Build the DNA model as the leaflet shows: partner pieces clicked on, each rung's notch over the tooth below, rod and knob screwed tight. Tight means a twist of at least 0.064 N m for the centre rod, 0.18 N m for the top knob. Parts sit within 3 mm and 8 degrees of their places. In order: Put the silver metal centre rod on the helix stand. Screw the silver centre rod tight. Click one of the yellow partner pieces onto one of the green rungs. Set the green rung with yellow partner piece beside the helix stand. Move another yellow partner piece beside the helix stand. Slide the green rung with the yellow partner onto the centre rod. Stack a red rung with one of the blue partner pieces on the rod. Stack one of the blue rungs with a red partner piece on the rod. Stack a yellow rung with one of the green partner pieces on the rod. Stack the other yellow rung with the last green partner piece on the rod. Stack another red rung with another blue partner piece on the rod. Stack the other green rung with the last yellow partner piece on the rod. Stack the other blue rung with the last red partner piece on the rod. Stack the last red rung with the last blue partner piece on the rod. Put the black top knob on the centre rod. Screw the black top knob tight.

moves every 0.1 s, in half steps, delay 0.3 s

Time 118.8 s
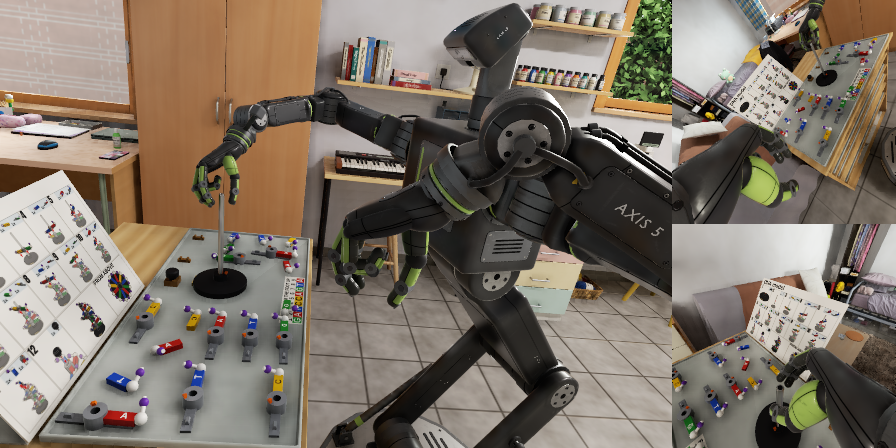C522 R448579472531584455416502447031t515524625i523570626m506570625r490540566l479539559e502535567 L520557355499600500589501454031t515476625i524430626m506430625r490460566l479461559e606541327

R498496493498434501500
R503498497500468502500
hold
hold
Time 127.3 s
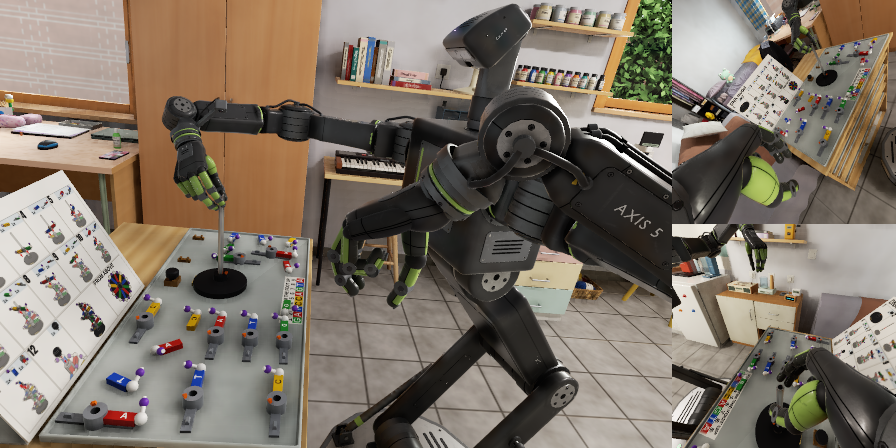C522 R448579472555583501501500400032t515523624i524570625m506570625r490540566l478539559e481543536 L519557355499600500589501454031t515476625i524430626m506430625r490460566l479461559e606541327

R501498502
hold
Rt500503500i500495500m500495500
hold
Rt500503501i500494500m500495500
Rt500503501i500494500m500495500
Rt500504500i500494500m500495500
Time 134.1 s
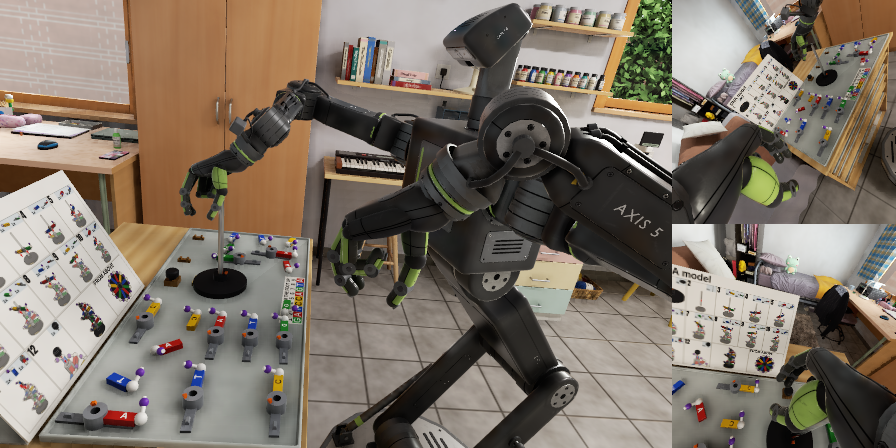C522 R442583452492594467403500524031t515524625i524570626m507569625r490540566l479539559e484529541 L519557355499600500589501454031t515476625i524430626m506430625r490460566l479461559e606541327

R524592436525480498500e488532400
R512586462523482499500e495536429
R501570486517486498500e498534456
R494546501513490499500e500522475
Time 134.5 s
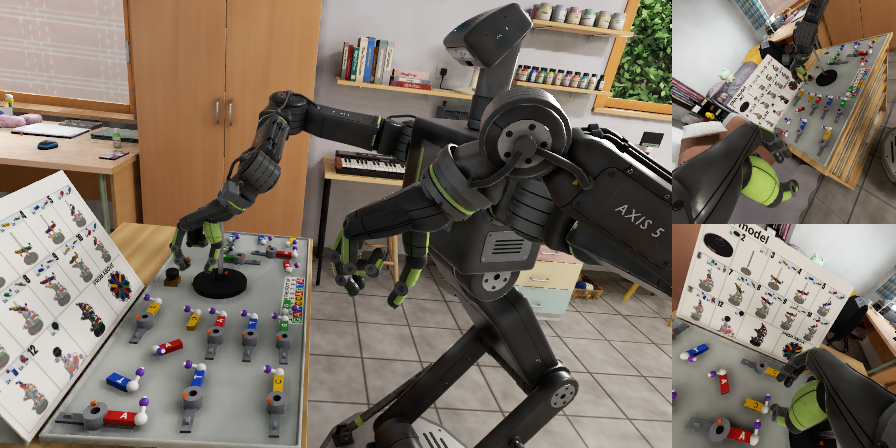C522 R446604434500599487400501509031t515524624i524570625m507570625r490540566l479539559e477534516 L520557355499600500589501454031t515476625i524430626m506430625r490460566l479461559e606540327

R492526508508494500500
R496514509
R499506506
hold
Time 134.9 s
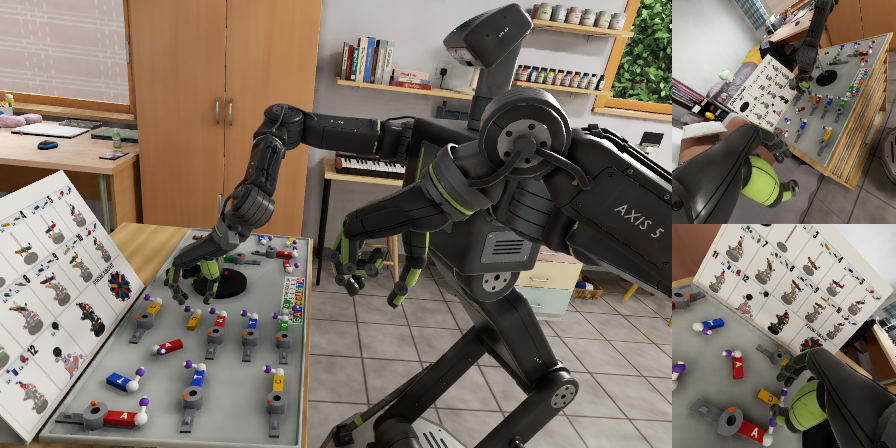C522 R446618431502600500400502499031t515524624i524570625m507570625r490540566l479539559e476541505 L519557355499600500589501454031t515476625i524430626m506430625r490460566l479461559e606541327

R501498502
hold
hold
hold
hold
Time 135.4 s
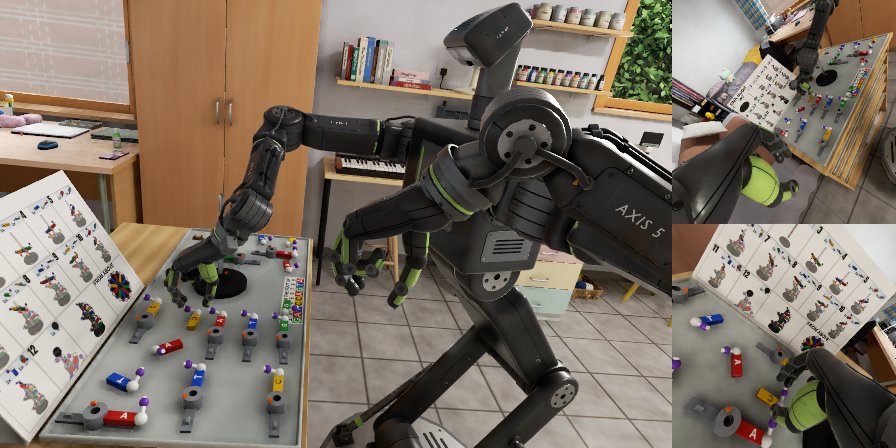C522 R446619432502600500400502499031t515524624i524570625m507570625r490540566l479539559e476542505 L520557355499600500589501454031t515476625i524430626m506430625r490460566l479461559e606540327

R501498504
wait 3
R502522500t501503500i500498500m500499500
R502544499500500502500t501509498i499495499m499496499r500500498l500500499
R502546500t500504500i500498500m500498500r500501500l501500500
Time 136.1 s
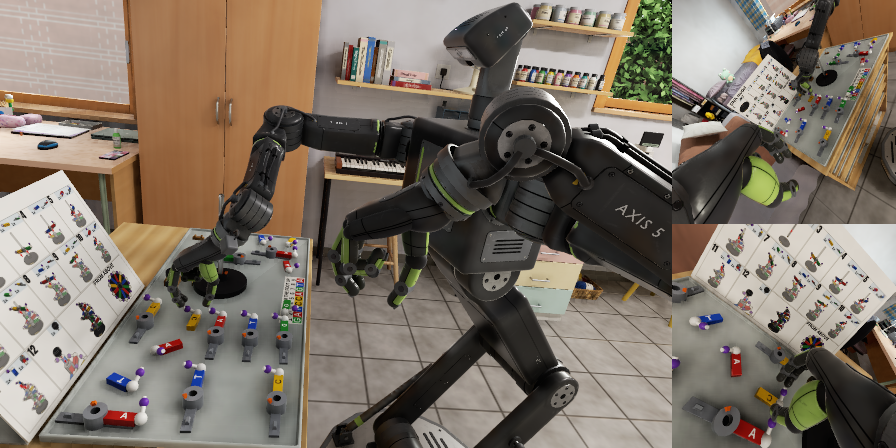C522 R446619432502600500400502499031t515524624i524570625m507570625r490540566l479539559e476542505 L520557355499600500589501454031t515476625i524430626m506430625r490460566l479461559e606540327

R500536502t500499500
R501524502m500501501r500500501l500500501
R501514502e500504490
R501506502
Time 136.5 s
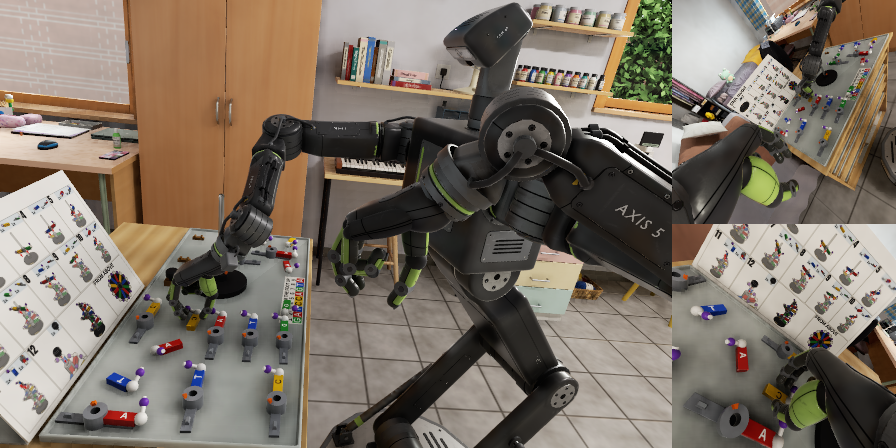C522 R446628432501600500400501499023t515529624i523567625m506567625r490540565l479539559e476547504 L519557355499600500589501454031t515476625i524430626m506430625r490460566l479461559e606540327

Ri500501500
hold
Rt500499501i500501500
R501502502t500503501i500496500m500495500
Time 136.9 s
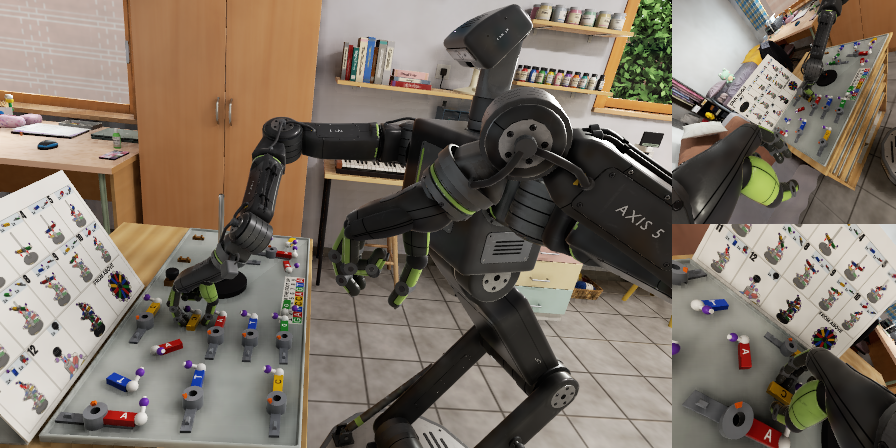C522 R446630432501600500400501499026t515526624i524567625m506568625r490540566l478539560e476549502 L520557355499600500589501454031t515476625i524430626m506430625r490460566l479461559e606541327

Rt500504500
R501502502t500505500i500496500m500495500
Rt500506500i500496500m500495500
R501502504i500496500m500495500
R501502504t501507499i500495500m500495500
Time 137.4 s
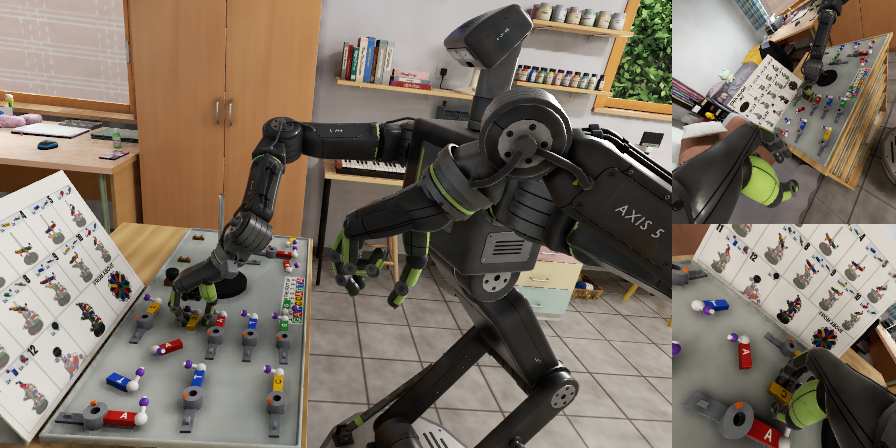C522 R446630432501600500400501499021t515527625i524564625m506563625r490540566l478539560e476549502 L520557355499600500589501454031t515476625i524430626m506430625r490460566l479461559e606541327

Rt501508499i500495500m500495500
Rt500504499i500495500m500499500
hold
Rt501512497i499497499m500495498r500500499l501500499
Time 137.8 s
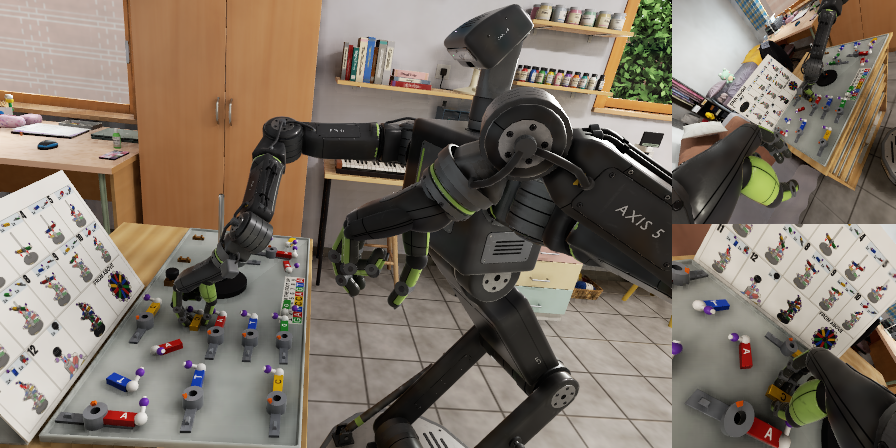C522 R446630432501600500400501499014t515529625i524559625m506558626r490540566l478539560e476549503 L520557355499600500589501454031t515476625i524430626m506430625r490460566l479461559e606541327

Rt502521494i498494497m500491496r500500497l501500497
Rt503527491i498491496m499489495
R499502504r500500497l501500497
R499498504m499489495r500500497l501500497
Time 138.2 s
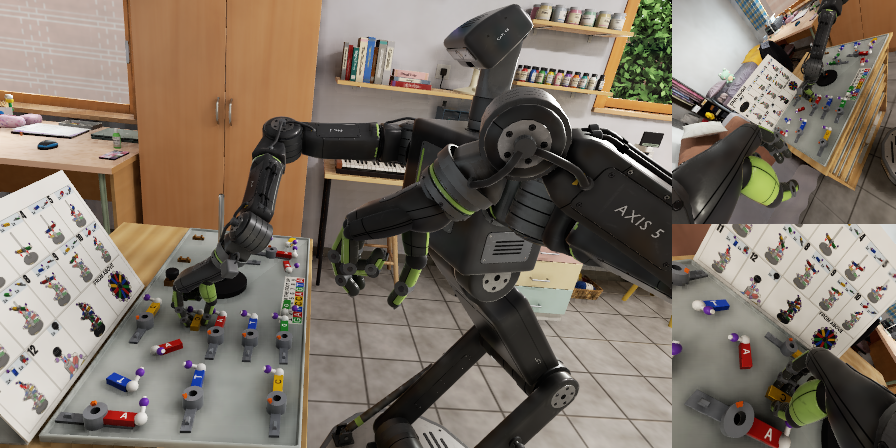C522 R446630432501600500400501499012t514529625i524556626m506557626r490540566l479539559e476549503 L520557355499600500589501454031t515476625i524430626m506430625r490460566l479461559e606541327

R499476504500504500500r500500497
R498444501500512500500i498490496r500500497l500500498
R499404498500524502500r500500497l500500498
R499376496500538500500e503436478
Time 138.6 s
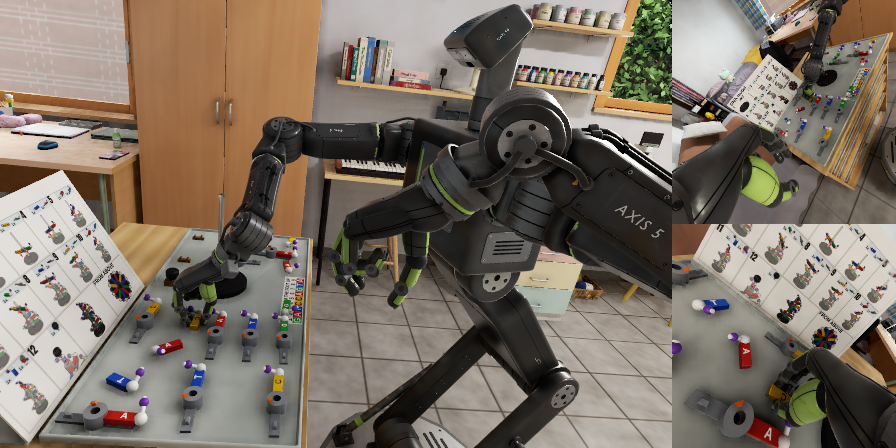C522 R446630432501600500400501499010t515531625i523557625m506557626r490540561l479539555e476549503 L519557355499600500589501454031t515476625i524430626m506430625r490460566l479461559e606541327

R498362493500548500500r500501498l500501498e508432461
R496360493502554500500e513434454
R496362493502558499500e520438445
R496360493500558498500r499501499l500501499e525440440
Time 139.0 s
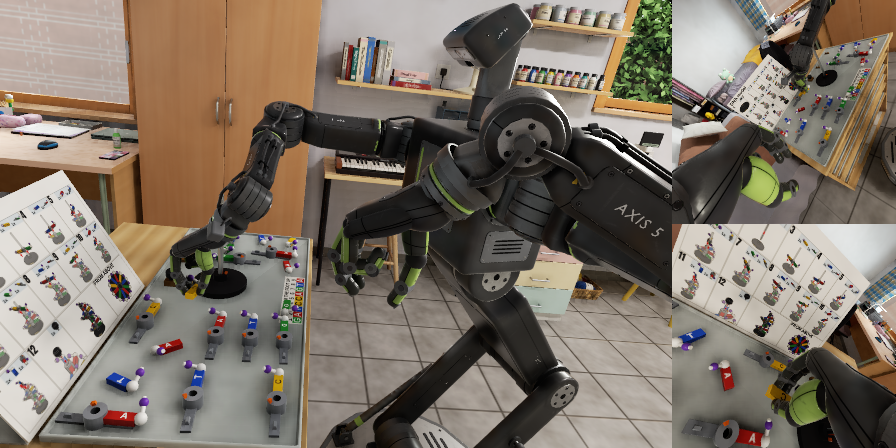C522 R445608431501600500402501521010t515531625i523557625m507557626r491540558l479539553e476539501 L520557355499600500589501454031t515476625i524430626m506430625r490460566l479461559e606541327

R495362495500556500500e530442435
R495366495500554500500e540442432
R497386495500548500500t502524491r500502499l500501499e542454430
R499416498500538500500e536472437
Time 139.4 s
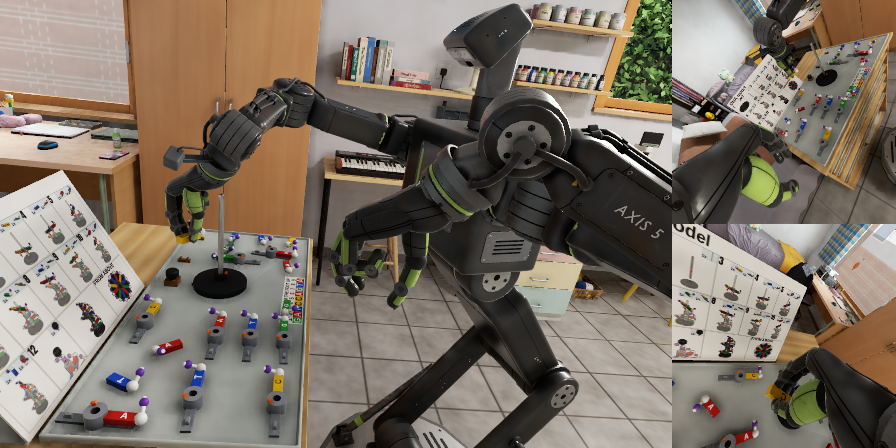C522 R443578429501600500420501560010t515531625i523557625m507557626r490541557l479541551e480525491 L519557355499600500589501454031t515476625i524430626m506430625r490460566l479461559e606541327

R500456500500520500500
hold
hold
R501498504
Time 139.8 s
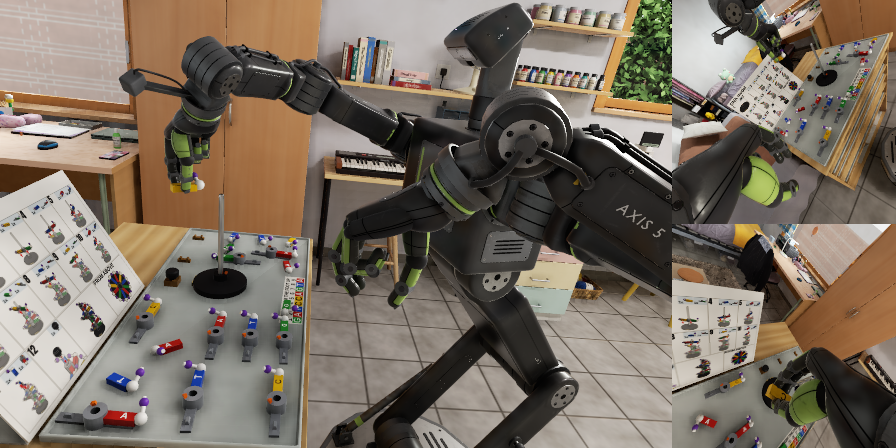C522 R442556427501600500444501583010t515532625i523557625m507557626r490543556l478542551e488515477 L520557355499600500589501454031t515476625i524430626m506430625r490460566l479461559e606540327

B500500499
B498500492
B495500480
R503498505 B492500466
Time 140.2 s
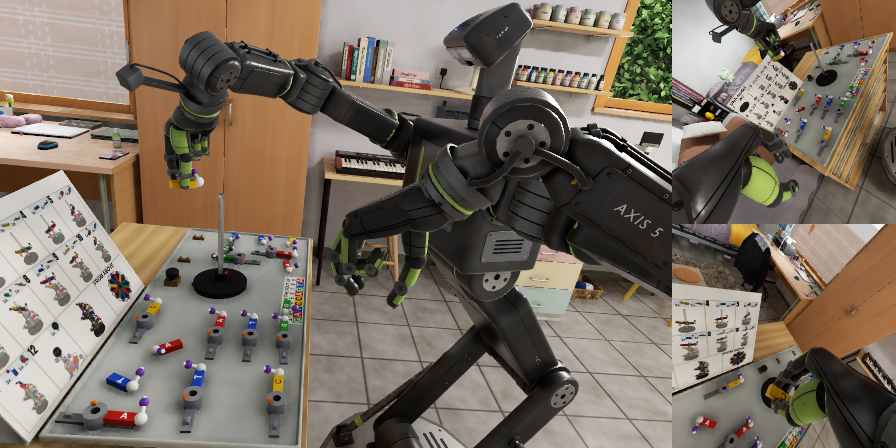C522 R442556428501600500444501583010t515532625i523557625m507557626r490543556l478542550e489515476 L519557355499600500589501454031t515476625i524430626m506430625r490460566l479461559e606540327

B489500453
B486500442
B484500435
B483501430
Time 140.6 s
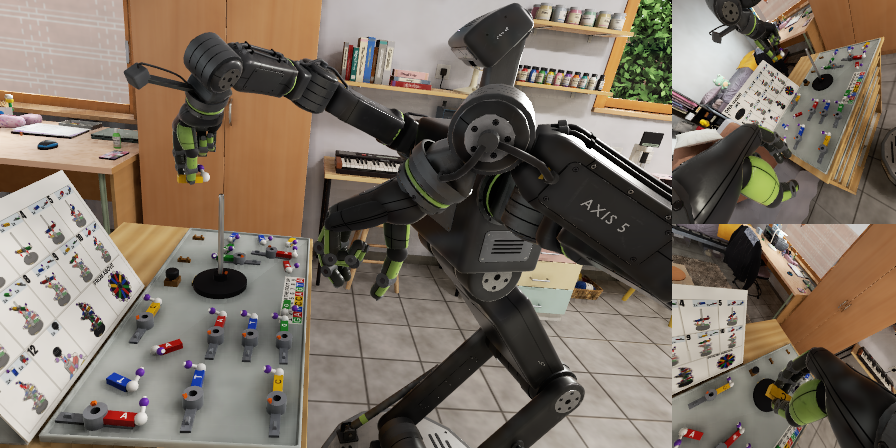C522 R442556439501600500451500587010t515532625i523557625m507557626r490543556l478542550e492515482 L514557360499600500585501447031t515476625i524430626m506430625r490460566l479461559e600540327

B482501428
Rm499488494 B483500430
B484500435
B486501442
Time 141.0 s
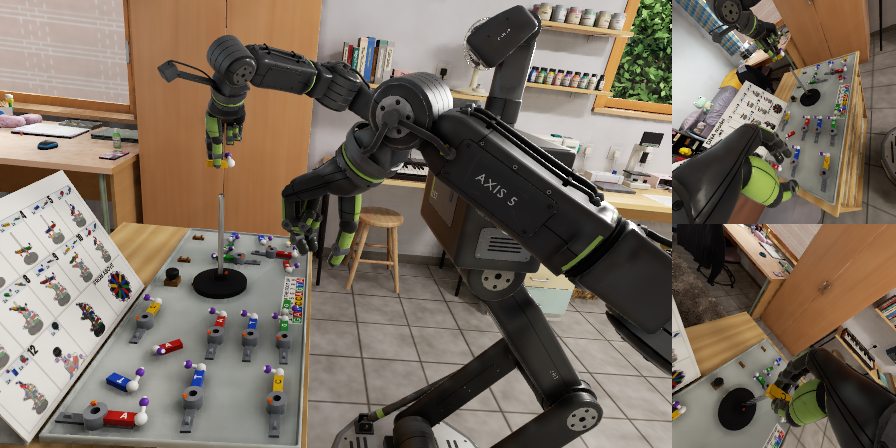C522 R448556470501600499469501595010t515532625i523557625m507557626r490543556l478542550e504515500 L502557378499600500572501431031t515476625i524430626m506430625r490460566l479461559e580540327

B489501451
B492500464
B495500478
hold
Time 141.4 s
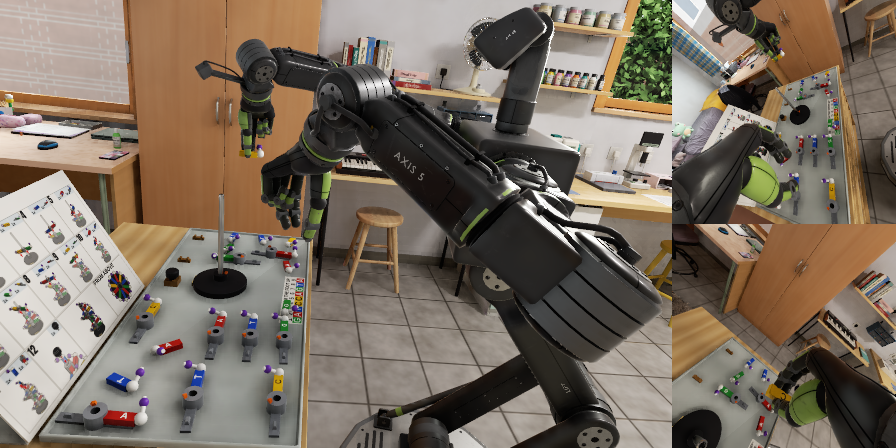C522 R459556497501600499488501599010t515532625i523557625m507557626r490543556l478542550e521515516 L495557396499600500558501418031t515476625i524430626m506430625r490460566l479461559e561540332

hold
R502502500 B500500500
R502524500
R502552500
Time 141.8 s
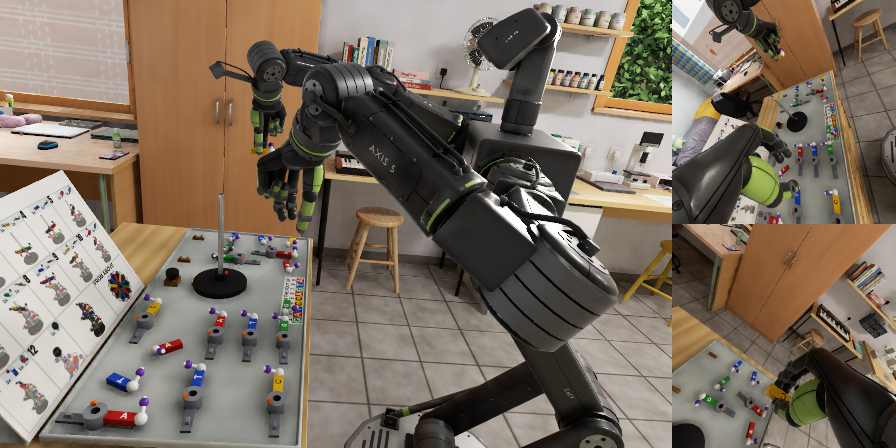C522 R463556504501600499494501600010t515532625i523557625m507557626r490543556l478542550e528515521 L493557402499600500553501415031t515476625i524430626m506430625r490460566l479461559e553540334

R500588498
R499618496
R498632493
R498632493
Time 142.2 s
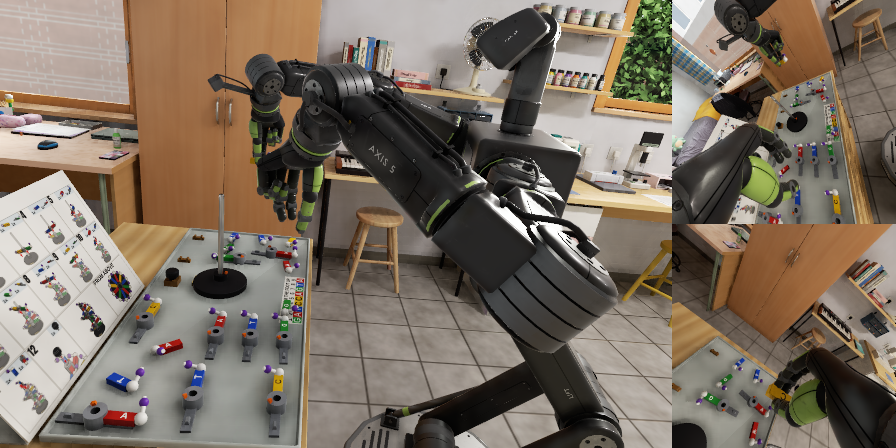C522 R463564503501600499494501600010t515532625i523557625m507557626r490543556l478542550e527518523 L493557402499600501553501415031t515476625i524430626m506430625r490460566l479461559e553540334

R498632493e488594489
R499630496t501523492i499490496m498487493e495604486
R502620499e500592484
R504604501
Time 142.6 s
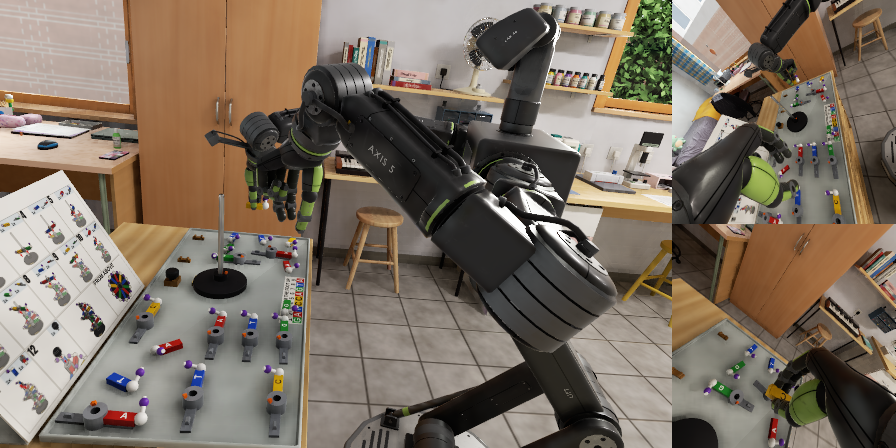C522 R461594502501600499494501600010t515532625i523557625m507557626r490543556l478542550e523534524 L493557402499600501553501415031t515476625i524430626m506430625r490460566l479461559e553540334

R505572503
R508544508e504538499
R508522510e506526508
R508512508500500500500
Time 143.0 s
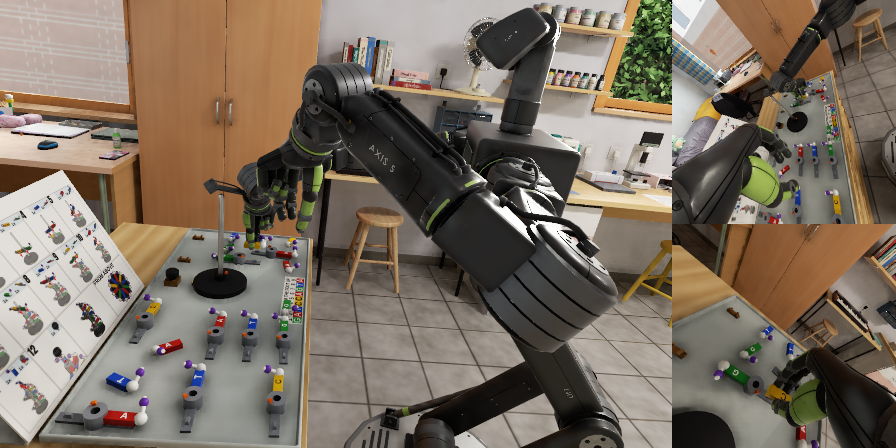C522 R461617501501600499494501600010t514531625i524557625m505557626r490543556l478542550e523553521 L493557402499600501553501415031t515476625i524430626m506430625r490460566l479461559e553540334

R505504505
hold
hold
hold
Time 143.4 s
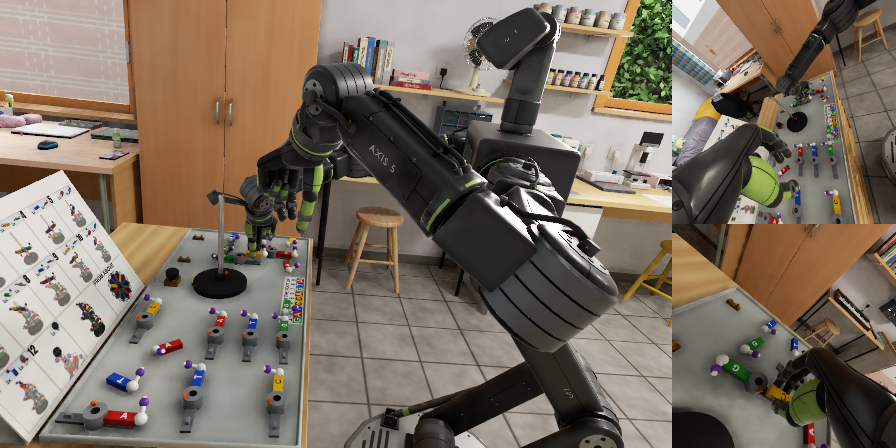C522 R463624502501600499494501600010t514531625i524557625m505557626r490543556l478542550e524559522 L493557402499600501553501415031t515476625i524430626m506430625r490460566l479461559e553540334

R503496505500510500500
R502496509500520500500
R502502507500514500500
R501508502
R502514500
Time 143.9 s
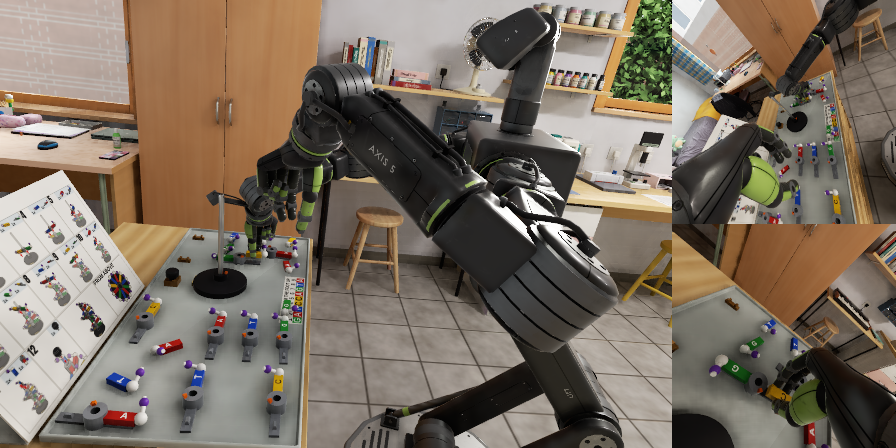C522 R463624503501600499497501600010t514531625i524557625m505557626r490543556l478542550e524559521 L493557402499600501553501415031t515476625i524430626m506430625r490460566l479461559e553540334

R504516501
R504518501
R501516502
Rt502524492m500489495
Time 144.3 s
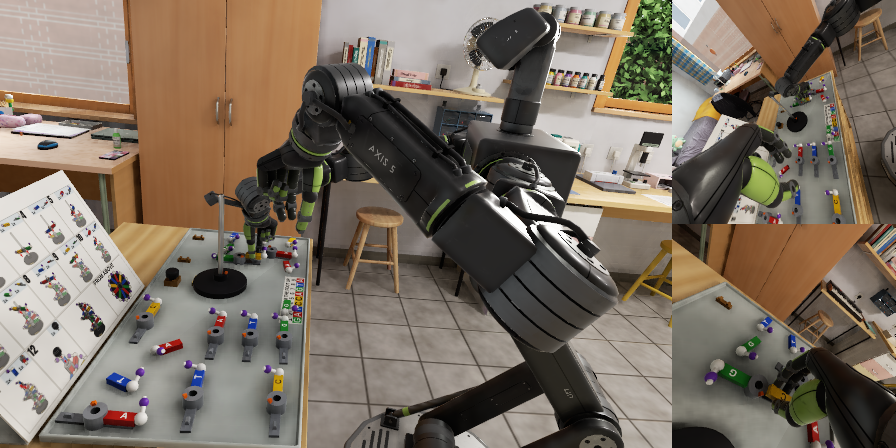C522 R462626503501600499503501600010t514531625i524557625m505556626r490543556l478542550e524560519 L493557402499600501553501415031t515476625i524430626m506430625r490460566l479461559e553540334

R504512501
hold
hold
R505488505
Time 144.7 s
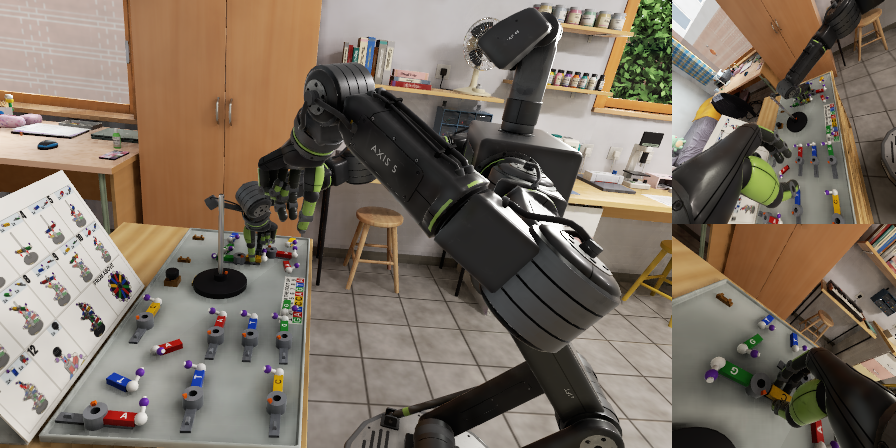C522 R462628503501600500503500600010t514530625i524556625m505556625r490543556l478542550e525562517 L493557402499600501553501415031t515476625i524430626m506430625r490460566l479461559e553540334

R506464510
R507444522
R510442527
R500476500500502500500
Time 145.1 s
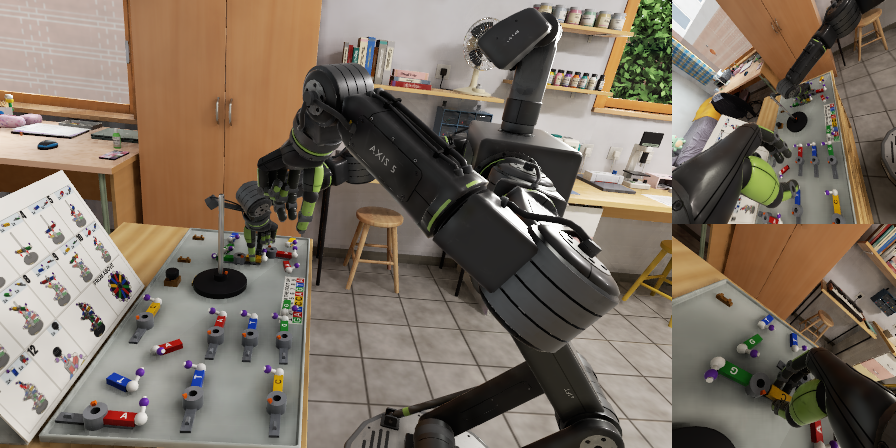C522 R463627503501600499503501600010t514531625i524556625m506556625r490543556l478542550e525561519 L493557402499600501553501415031t515476625i524430626m506430625r490460566l479461559e553540334

R487516468
R491532471
R503530495
R508520508
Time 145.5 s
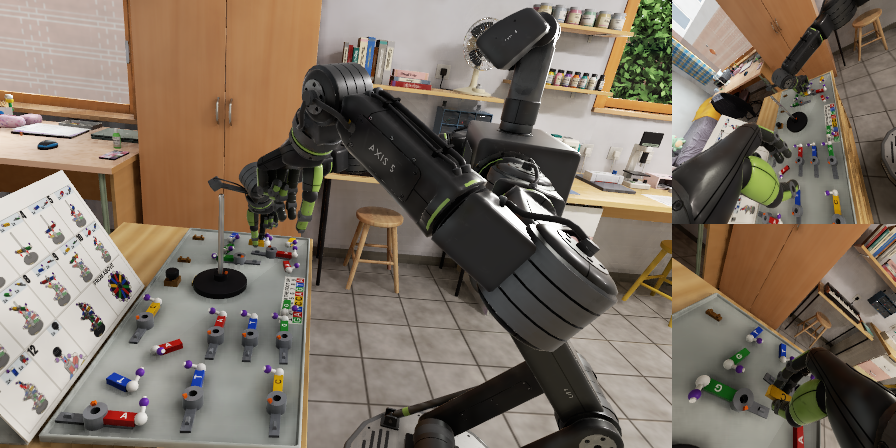C522 R463618507501600499504501600010t514531625i524556625m506556625r490543556l478542550e524557524 L493557402499600500553501415031t515476625i524430626m506430625r490460566l479461559e553540334

R508512508498500501500
R507504506
hold
hold
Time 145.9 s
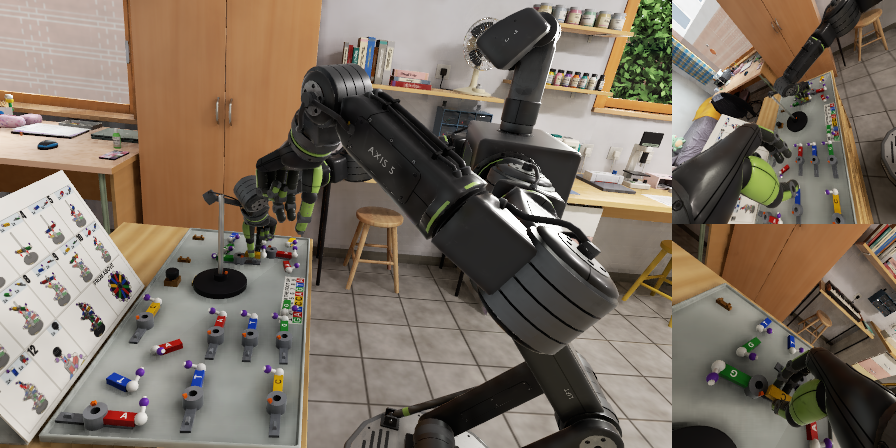C522 R462625503501600500504500600010t514531625i524556625m506556625r490543556l478542550e524560518 L493557401499600501553501415031t515476625i524430626m506430625r490460566l479461559e553540334

Rt503525491
hold
R502498500500498500500e498492493
R500498500501496502500
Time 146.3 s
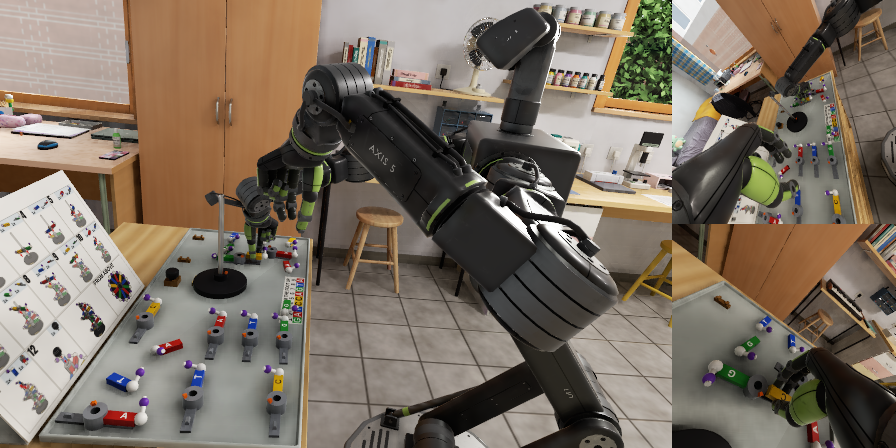C522 R463626504501600499504501600010t514531625i524556625m506557626r490543556l478542550e525561519 L493557402499600501553501415031t515476625i524430626m506430625r490460566l479461559e553540334

R498504500503494503500
R501514502
R502518500
R501516502
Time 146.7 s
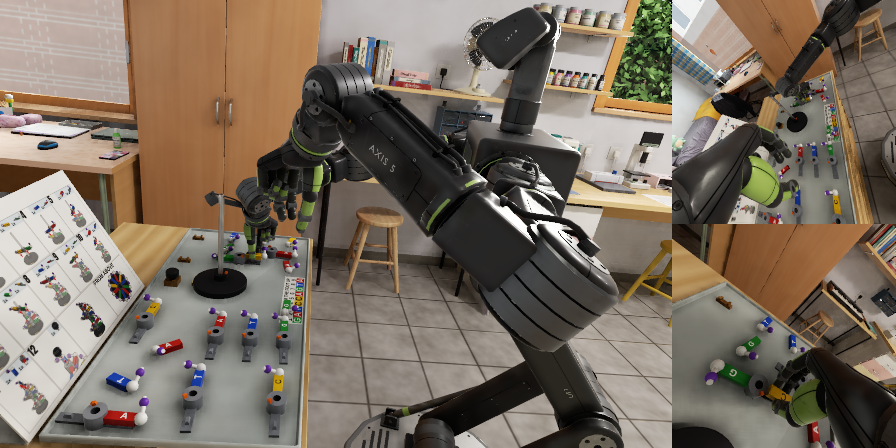C522 R462626503501600499503501600010t514531625i524556625m506557626r490543556l478542550e524560519 L493557402499600501553501415031t515476625i524430626m506430625r490460566l479461559e553540334

R503518503
hold
hold
R512496503498496500500
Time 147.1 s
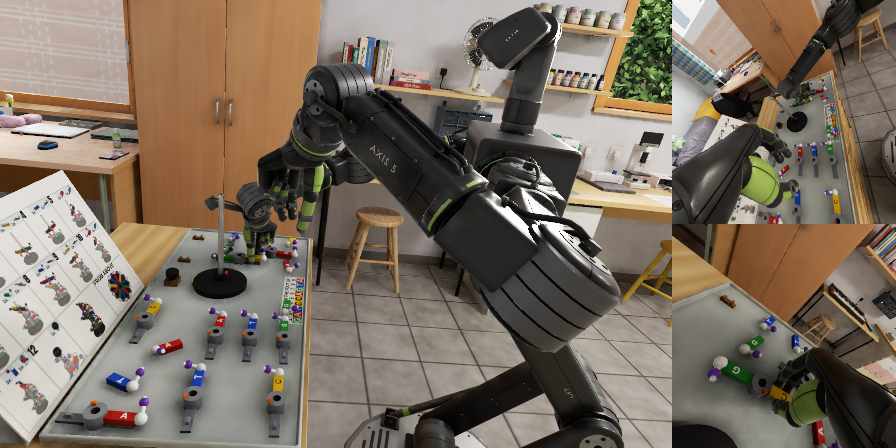C522 R462628503500600501501499600010t514531625i524556625m506556625r490543556l478542550e525561518 L493557402499600501553501415031t515476625i524430626m506430625r490460566l479461559e553540334

R524480504498492500500
R548476508500488500500
R572480508500484500500
R581486506498480500500e514492578
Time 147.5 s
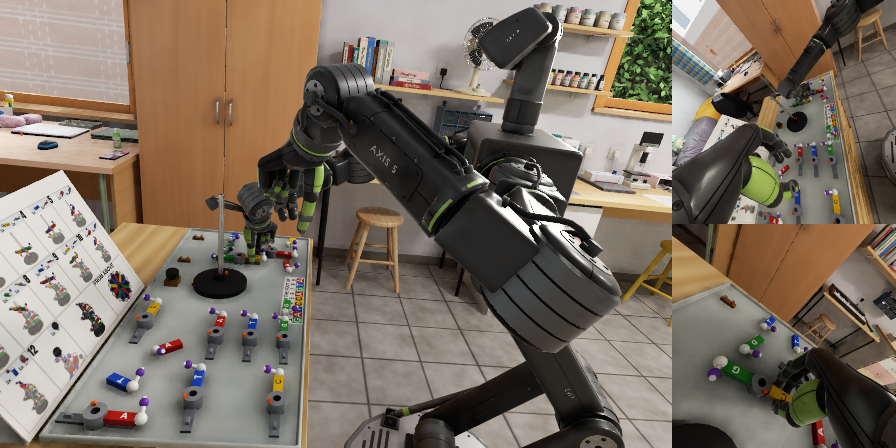C522 R463628503500600500499500600010t514531625i524556625m506556625r490543556l478542550e525561520 L493557402499600501553501415031t515476625i524430626m506430625r490460566l479461559e553540334

R554488482499476498500
R513492456499470498500
R474498438500466498500
R450504436500466498500
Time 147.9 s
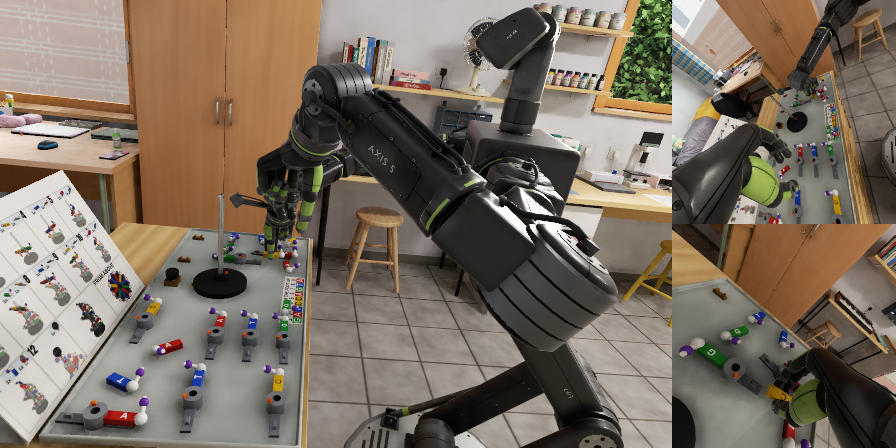C522 R476624505499600500487500599010t514531625i524556625m506556626r490543556l478542550e527559537 L493557402499600501553501415031t515476625i524430626m506430625r490460566l479461559e553540334

R457510456498472500500t504525491i497490496
R480518481498478500500
R495518497500486502500
R502512500
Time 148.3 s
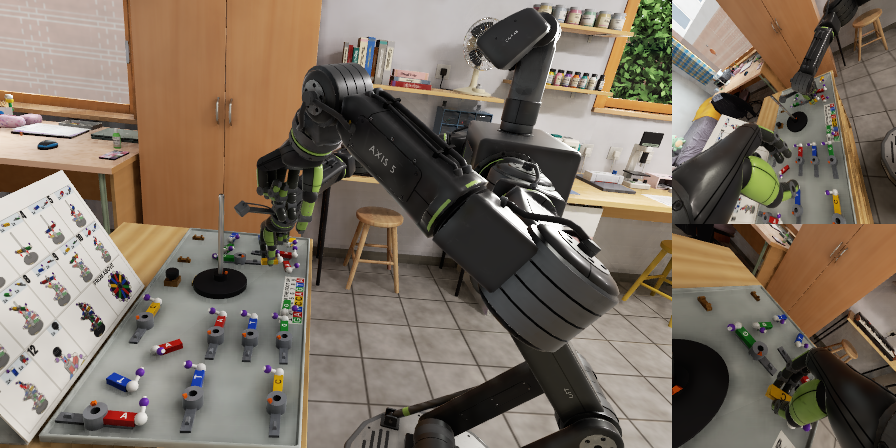C522 R472624492501600500464501593010t514531625i524556625m506556626r490543556l478542550e525559530 L493557401499600501553501415031t515476625i524430626m506430625r490460566l479461559e553540334

R502506500
hold
hold
hold
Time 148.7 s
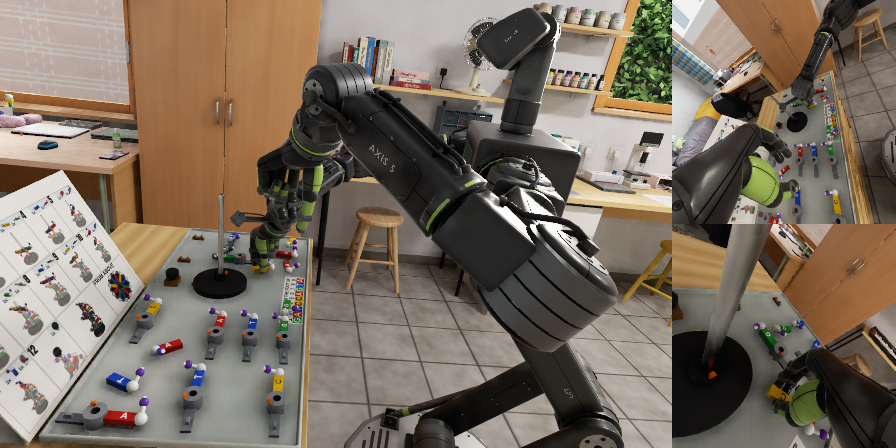C522 R469628490501600499454501589010t515531625i523557625m506556625r490543556l478542550e525560528 L493557402499600500553501415031t515476625i524430626m506430625r490460566l479461559e553540334

R503502505
R503506505
R501512502
R502514500
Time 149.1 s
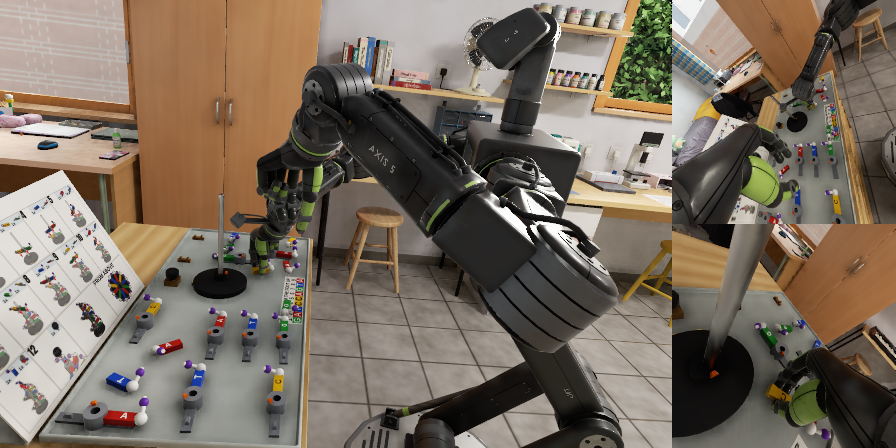C522 R469628489500600499454501589010t515531625i523557625m506556625r490543556l478542550e525560528 L493557402499600501553501415031t515476625i524430626m506430625r490460566l479461559e553540334

R502508500
Rt502524492
hold
hold
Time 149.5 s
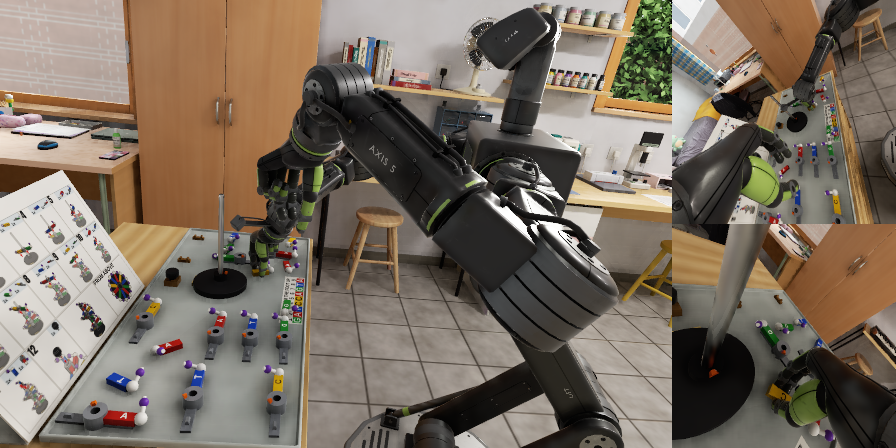C522 R469630490500600499454501589010t515531625i523557625m506557626r490543556l478542550e525562527 L493557402499600501553501415031t515476625i524430626m506430625r490460566l479461559e553540334

R502508500502502500500t501512496i499494498m500494497
R502508500502504500500t501500500i500501500m500499500e504520491
Rt501498500i500502500m500502500e504518493
R502504500t501496500i500504500m500504500
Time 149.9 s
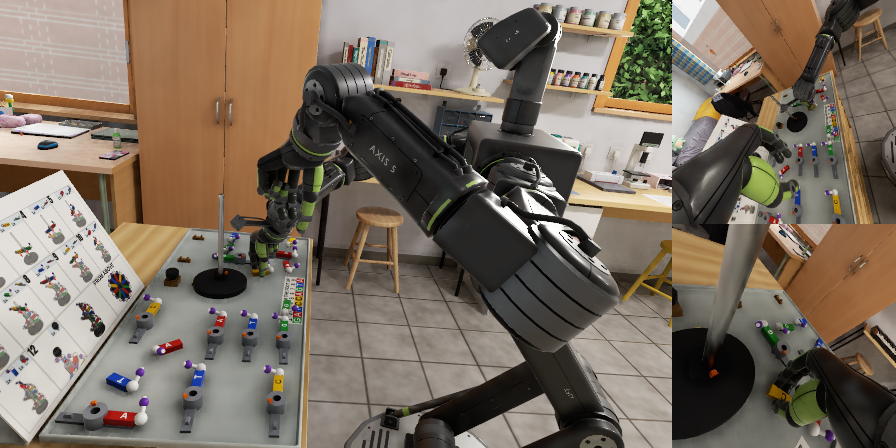C522 R469630490500600499454501589010t514531625i523557625m506557626r490543556l478542550e525562527 L493557402499600501553501415031t515476625i524430626m506430625r490460566l479461559e553540334

R502484500500498500500t501490500i500510500m500513500r500499502l500499501
R502460499500494500500t502489500i500511500m500515499r500497503l501498505
R504434493500492500500t501495500i500508500m500509500r500498506l500499504
R509428488500490500500t500501500m500502500r500499504l501498504
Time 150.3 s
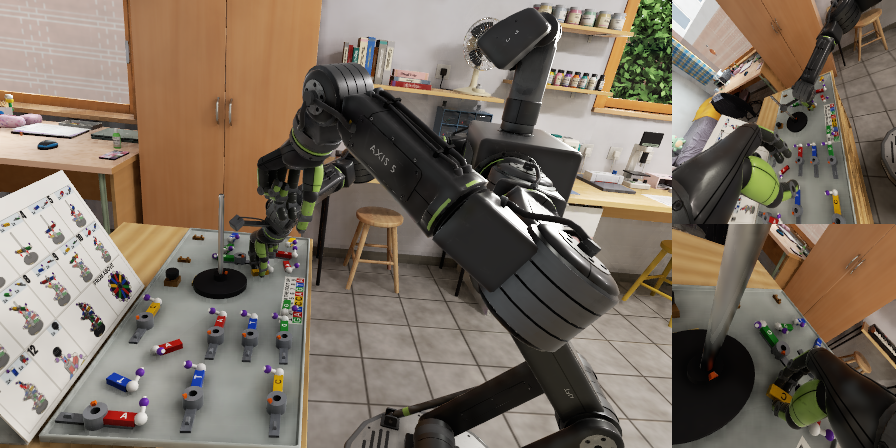C522 R469630490500600499455501589016t514529624i523560625m506560626r490543556l478542550e526563527 L493557402499600501553501415031t515476625i524430626m506430625r490460566l479461559e553540334

R509462496502488499500l500499504
R509502506502490499500r500500502l501499504
R506514510500494500500m501499500r500500502
R502510509r500500502
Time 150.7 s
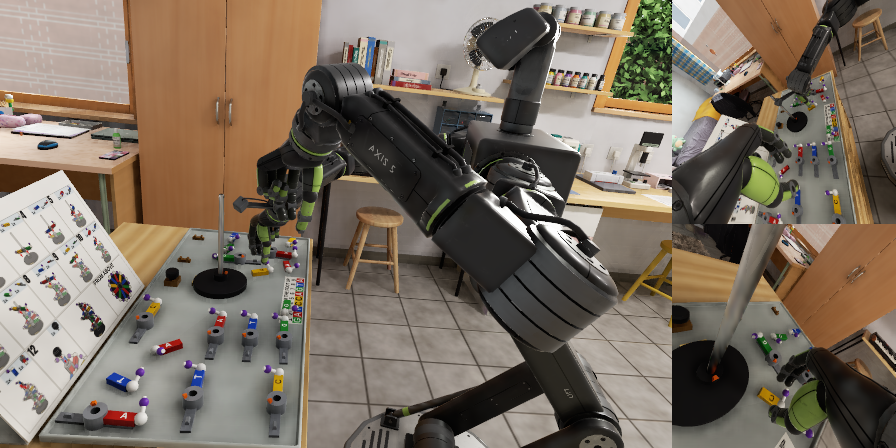C522 R469618488500600499449501586033t515522624i523570625m506571625r490540561l478539556e525558530 L493557402499600501553501415031t515476625i524430626m506430625r490460566l479461559e553540334

R502504507r500500502l500500501
Rr500500502
Rr500500502
R502498500
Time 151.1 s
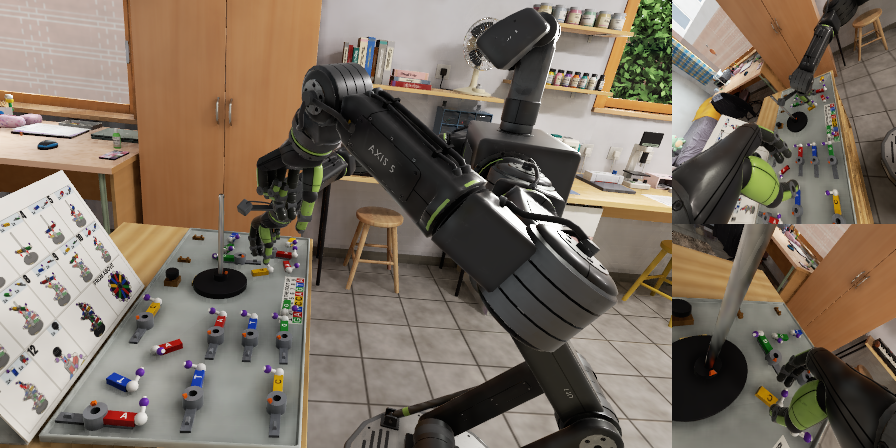C522 R470620490501600500446500584032t515523625i523570625m507570625r490540564l479539559e525558532 L493557402499600501553501415031t515476625i524430626m506430625r490460566l479461559e553540334

R502500500500502500500t500501500
R499504498498510500500t500507499i500498500m500497499e496498483
R497508497498518500500t500502500m500498500
R499516498500514500500t501507498i500497499m499496499r500500499l500500499
R502528499t500499500i500499500m500500501r500499500l501500500
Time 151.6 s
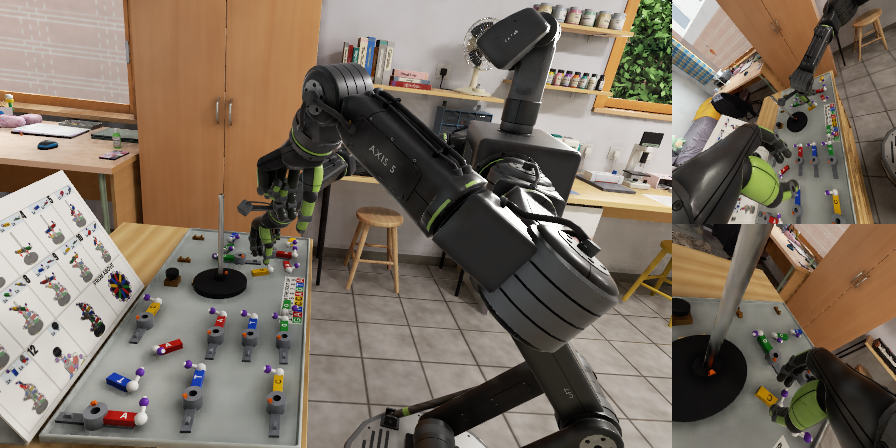C522 R470620490501600500446500584032t515523625i523570625m507570625r490540566l479539559e525559532 L493557402499600501553501415031t515476625i524430626m506430625r490460566l479461559e553540334

R501532502r500500501
R501532502r500500501l500500501
R502524500e506526493
R502514500e507526496
